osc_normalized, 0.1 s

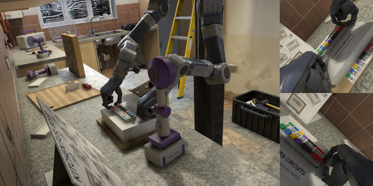R 568 128 974, 0 0 -100, 99 16 0, 3, tips 16 35 105, 21 60 108, 6 45 70, -10 41 62, -21 40 56. L 498 322 971, 0 -1 -100, -94 33 -1, 0, tips 18 -40 104, 19 -53 104, 7 -44 70, -10 -41 62, -21 -40 56. Base. Camera 869 1016 1402, -41 -83 -37, -87 48 -10

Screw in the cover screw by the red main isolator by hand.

[0.000, 0.000, 0.000, 0.000, 0.000, 0.000, 1.00, -0.009, 0.006, 0.000, 0.002, -0.006, 0.000, 0.000, 0.000, 0.000, 0.000, 0.000, 0.000, 0.000, 0.000, 0.000, 0.000, 0.000, 0.000, 0.000, 0.000, 0.000, 1.00, 0.000, 0.000, 0.000, 0.000, 0.000, 0.000, 0.000, 0.000, 0.000, 0.000, 0.000, 0.000, 0.000, 0.000, 0.000, 0.000, 0.000, 0.000]
